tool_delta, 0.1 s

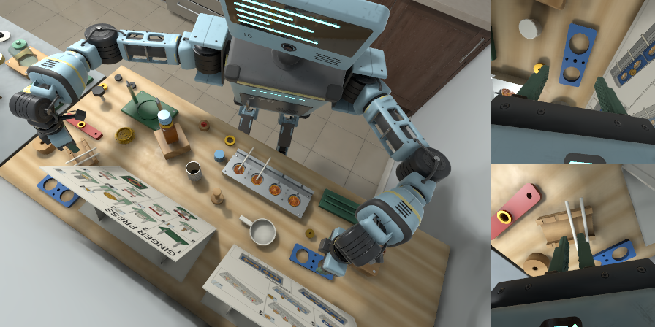R -512 801 435, 0 100 1, 62 1 -78, 15. L 294 783 93, 0 100 0, -43 0 -91, 76. Base. Camera 888, 7 89 44, 100 -8 0

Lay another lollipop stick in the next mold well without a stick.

R496499520500499501500 L500500500 B500500500
